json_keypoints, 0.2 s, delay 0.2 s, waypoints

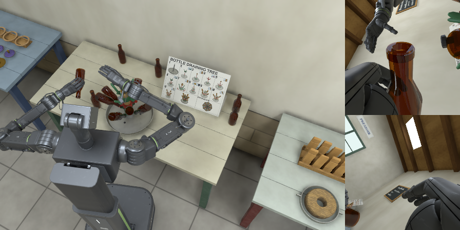R 469 27 482, 54 64 -54, 8 60 80, 81, tips 12 -10 103, 18 86 105, 3 90 106, -10 90 103, -24 88 86. L 504 220 355, 94 -27 -20, 11 81 -57, 43, tips 12 -12 104, 18 -66 105, 4 -69 105, -11 -66 102, -23 -62 92. Base. Camera -518 -479 1727, 54 9 -84, 14 -99 -1
{"right": {"points": [403.7, -50.3, 546.7, 464.6, -3.2, 441.8, 472.5, 57.3, 521.8], "thumb": [12.3, -10.5, 103.2], "index": [17.6, 86.5, 105.1], "middle": [3.2, 90.1, 105.6], "ring": [-10.1, 90.3, 102.6], "little": [-24.1, 87.7, 85.8]}, "left": {"points": [391.2, 253.1, 379.7, 507.7, 245.9, 337.4, 500.5, 194.6, 373.5], "thumb": [12.4, -11.9, 104.5], "index": [18.3, -66.2, 105.3], "middle": [4.0, -68.8, 105.4], "ring": [-10.5, -65.7, 102.1], "little": [-22.7, -62.5, 92.0]}, "base": [0.0, 0.0, 0.000]}

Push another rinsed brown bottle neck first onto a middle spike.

{"right": {"points": [401.3, -27.2, 561.7, 449.0, 12.2, 447.2, 460.4, 80.8, 519.9], "thumb": [12.3, -10.5, 103.5], "index": [17.7, 88.5, 104.8], "middle": [3.3, 90.1, 105.6], "little": [-24.0, 87.3, 86.3]}, "left": {"points": [364.8, 224.2, 369.5, 478.3, 178.4, 373.7, 451.6, 138.0, 375.7], "thumb": [13.7, -47.9, 92.5], "index": [17.2, -46.5, 100.5], "middle": [4.0, -55.6, 102.4], "ring": [-10.5, -60.2, 101.4], "little": [-22.7, -62.3, 92.0]}, "base": [-0.6, -0.1, -0.001]}
